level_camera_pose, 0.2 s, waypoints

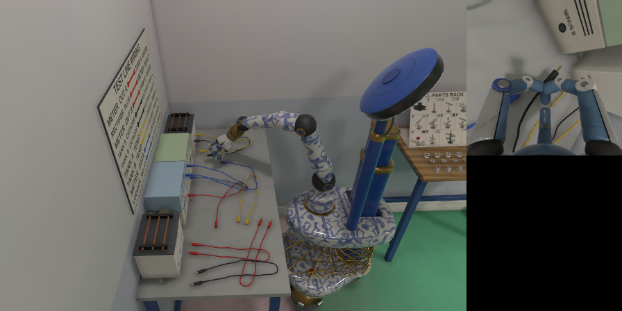R -139 1080 1350, -64 77 1, -36 -32 88, 0, tips 0 -9 133, 6 3 130, -7 6 133. Base. Camera 1134, -2 63 78, 100 3 0
R465770588436577501464468588000t500500500i500500500m500500500 B500500500

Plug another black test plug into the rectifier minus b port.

R460772578435576504468467589000t500511493i490495492m515490487
